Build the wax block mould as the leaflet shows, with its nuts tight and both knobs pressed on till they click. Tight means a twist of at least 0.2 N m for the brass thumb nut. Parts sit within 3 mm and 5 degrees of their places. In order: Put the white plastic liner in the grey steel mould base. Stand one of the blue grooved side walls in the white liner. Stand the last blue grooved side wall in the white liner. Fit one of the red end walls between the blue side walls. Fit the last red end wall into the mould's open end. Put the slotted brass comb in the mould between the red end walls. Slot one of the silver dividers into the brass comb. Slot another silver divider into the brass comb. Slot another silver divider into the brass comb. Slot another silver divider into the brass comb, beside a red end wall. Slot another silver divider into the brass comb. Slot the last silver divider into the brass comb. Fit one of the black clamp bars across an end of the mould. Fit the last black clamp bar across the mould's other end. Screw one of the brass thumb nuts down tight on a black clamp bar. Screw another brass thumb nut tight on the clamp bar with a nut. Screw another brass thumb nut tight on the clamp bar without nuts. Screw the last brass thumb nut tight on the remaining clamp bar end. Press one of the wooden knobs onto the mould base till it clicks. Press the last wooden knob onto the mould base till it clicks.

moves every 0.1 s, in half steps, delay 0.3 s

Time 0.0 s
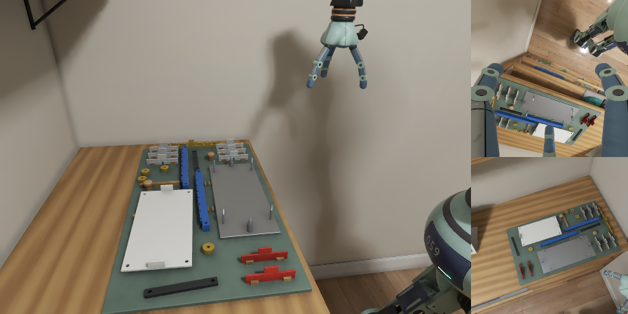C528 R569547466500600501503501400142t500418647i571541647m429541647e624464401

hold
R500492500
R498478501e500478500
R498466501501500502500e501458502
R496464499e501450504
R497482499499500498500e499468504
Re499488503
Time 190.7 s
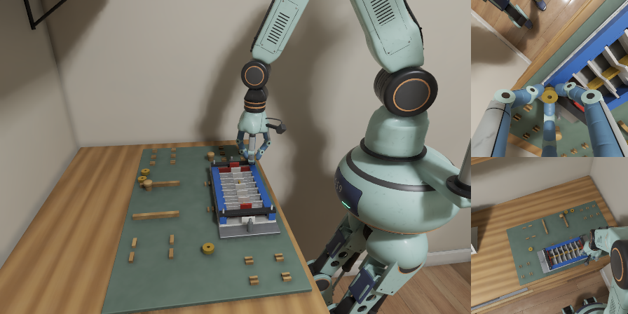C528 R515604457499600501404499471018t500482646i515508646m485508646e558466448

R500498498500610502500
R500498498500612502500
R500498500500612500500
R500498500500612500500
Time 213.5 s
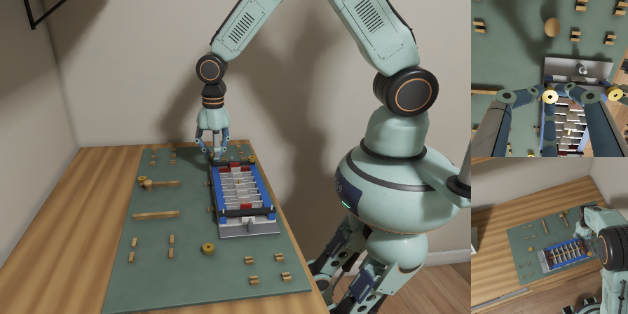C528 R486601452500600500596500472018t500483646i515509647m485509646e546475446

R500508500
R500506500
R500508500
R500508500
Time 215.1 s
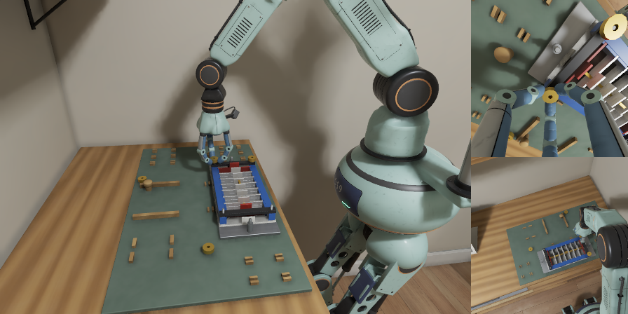C528 R486604453500600500520500402018t500483646i516509647m486510646e545477446

R500500500500610500500
R500500500500610500500i484493492m512493494
R498500500502612500500
R498500498502612500500
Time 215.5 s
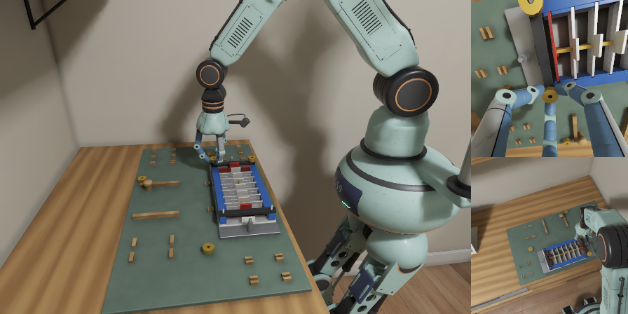C528 R486604453499600500432500427018t500483646i516508647m486509646e545477447

R498500498500612500500
R498500500500610502500
R498500500500612502500
R498500500500612500500
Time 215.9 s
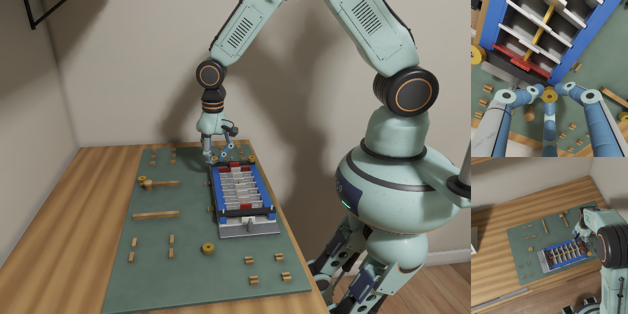C528 R486604453500600501400500502018t500482646i516508646m486509646e544477446

R498500500500610500500
R498500500500610500500
R498498500500610500500
R496500501500612500500
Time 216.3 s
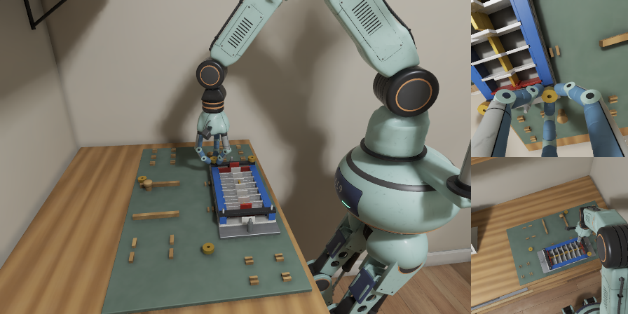C528 R486604453500600501436500577018t500482646i515508646m485508646e545477446

R496500501502612502500
R498498500502610502500
R498498500500610500500
R496500501500610500500
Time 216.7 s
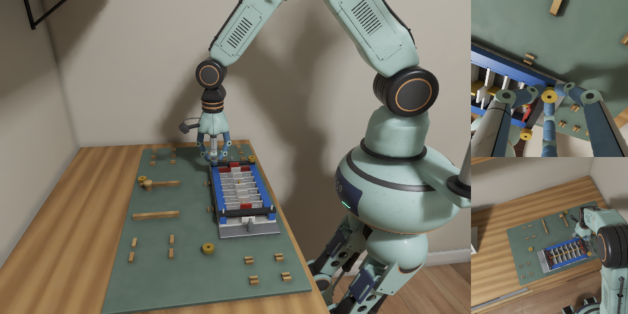C528 R486604453500600500504500600018t500482646i515508646m485508646e544477446

R498500500500614500500t500508497i489495494m510495495
R498498500500612502500t500503499i496498498m504498498
R498500502502602500500t500498500i501500500m499500500
R498500502502564500500t500496500i503501500m498501500
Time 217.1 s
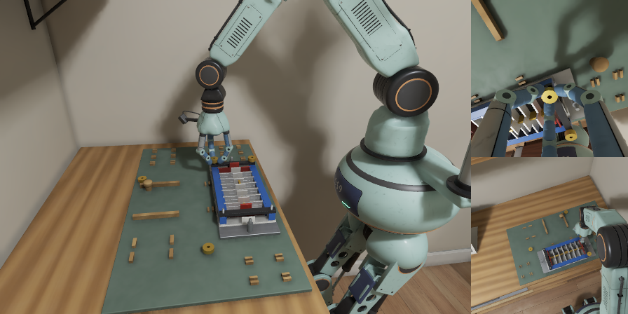C528 R486604453500600500584500554018t500483646i515509646m485509647e544477446

R498500500500522500500t500495500i504502500m497501500
R500500500t500497500
hold
R500500500500492500500m499501500
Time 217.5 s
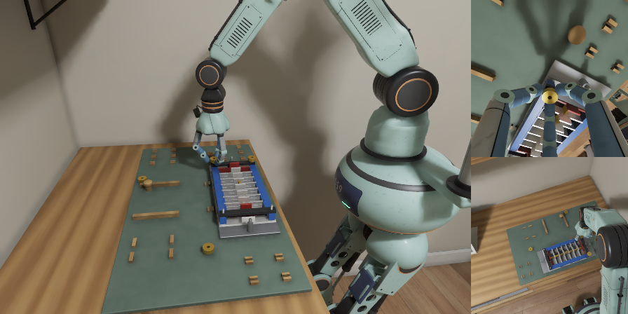C528 R486604453500600500600500508025t500479647i518510647m482510647e544477447

R500500500500454500500
R500500500500412500500
R502500500500392500500
R502500500500388500500
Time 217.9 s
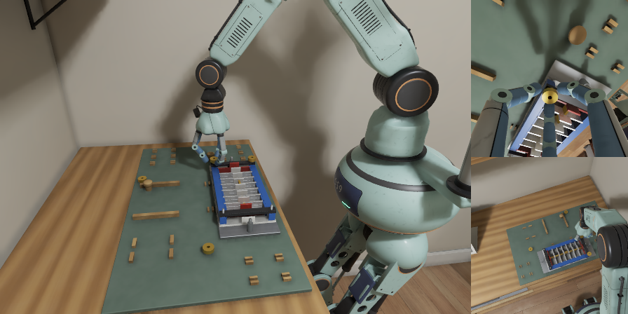C528 R486604453500600500599500515028t500478646i520511647m481511647e544477447

R500500500500390500500t500499500
R500500498498390500500
R500500498498390500500
R500500500500390500500
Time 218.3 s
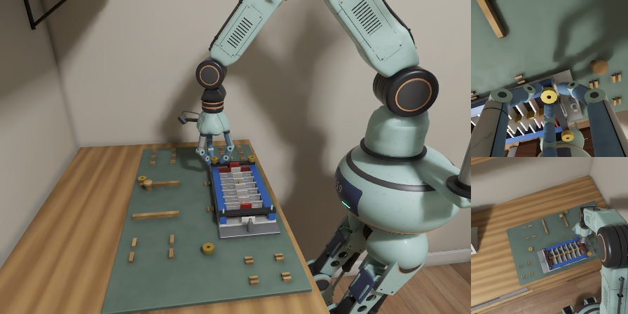C528 R486604453500600501558500582029t500478646i520511647m480511647e545477446

R500500500500388500500
R502500500500390500500
R502500500500390500500
R500500500500390500500
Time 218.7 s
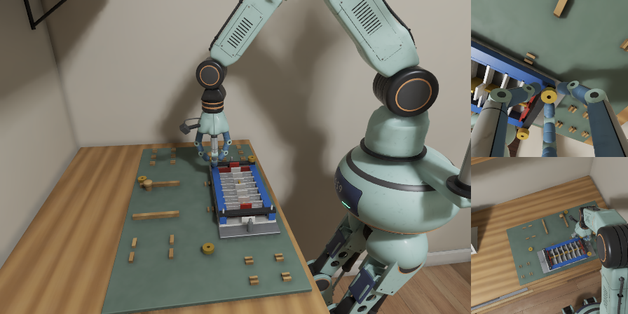C528 R486604453500600501467499594029t500477647i520511647m480511647e545477446

R500500500500388498500
R500500500500388498500
R500502500500390500500
R500502500500390500500
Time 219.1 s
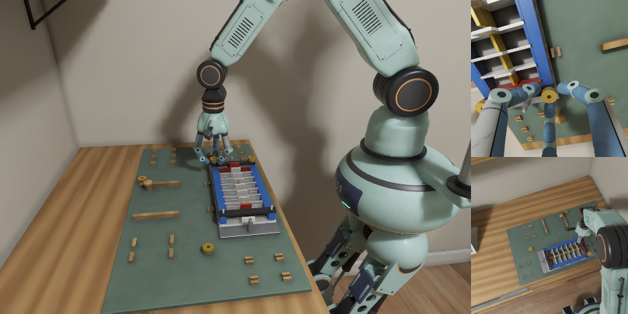C528 R486604453499600501412499548029t500477647i520511647m480511647e545476446

R502500500500388500500
R502500500500388500500
R500500500500390500500
R500500500500390500500
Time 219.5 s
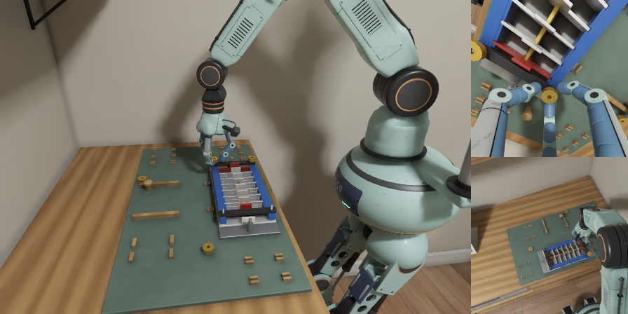C528 R486604453499600501406500467029t500477647i520511647m480511647e545477446

R500500500500388498500
R500500500500390498500
R500500500500390500500
R502500500498388500500
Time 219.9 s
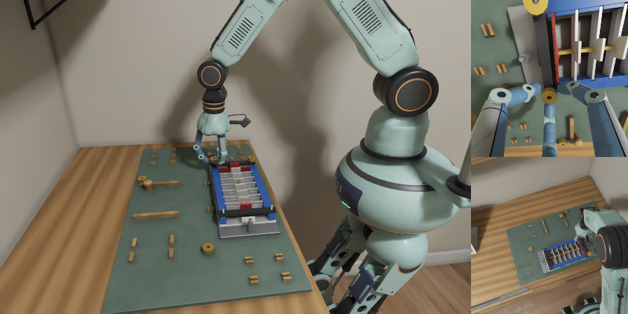C528 R486604453499600500462500407029t500477647i520511647m480511647e545476446

R502500500500388500500
R500500500500390500500t500505500i495498500m505497500
R500500500500390500500
R500500500500398500500t500505500i495498500m505497499
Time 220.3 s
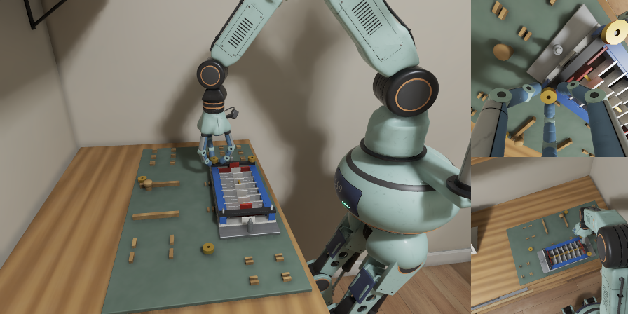C528 R487604453500600500554500416029t500477647i520511647m480511647e545476446

R500500500500436500500t500499500i495497500m502499499
Rt500501500i499499500m503499499
Rt500506498i495495497m507496497
Rt500510496i490493494m512494494
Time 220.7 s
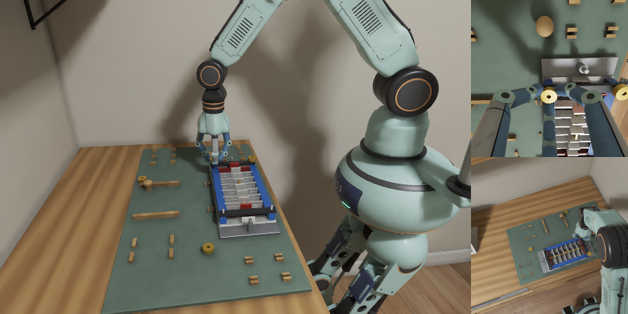C528 R486604453500600500595500469021t500480647i515510647m484509647e545477446

R500500500500508500500
R500500500500546500500
R500500500500588500500m510493495
R500500500500608500500t500509496i490494494m510492494
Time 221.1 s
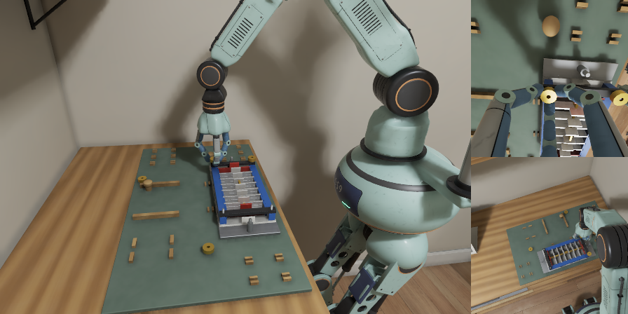C528 R487604453500600500595500470018t500481647i514509647m485509646e545477446

R500500500500610500500t500510495i488493493m512491493
R500500500500612500500t500511495i487492493m513491493
R502500502500612500500
R502498502500612500500
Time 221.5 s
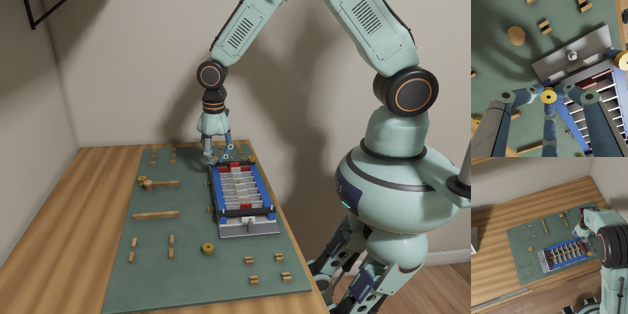C528 R486604452500600500557500418018t500481647i514509646m486509646e545477446

R502498502500610500500i488492493m514491492
R502500502502610500500
R502500502500612498500
R502498500500610500500
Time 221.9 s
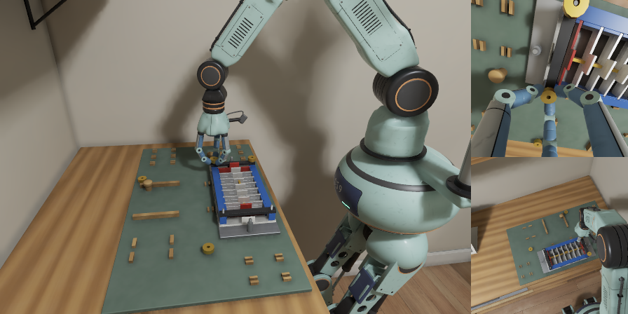C528 R486604452499600500477500403018t500482646i513509646m485509647e545476446

R502498502500610500500
R504498499500612500500
R504498499500612500500
R504500499500610498500
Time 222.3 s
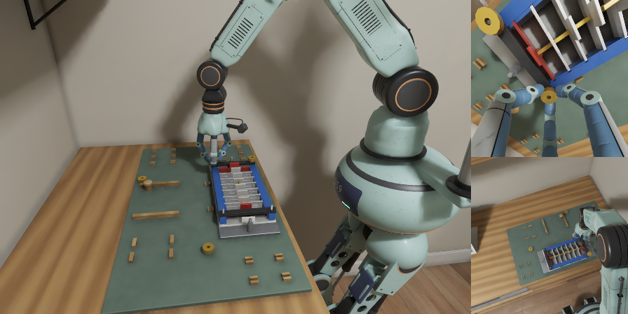C528 R486604452499600501412499452018t500482646i513510646m486509647e545476446

R504498499500610498500m513489492
R504498499500610500500
R504498499500610500500
R504498499500610500500
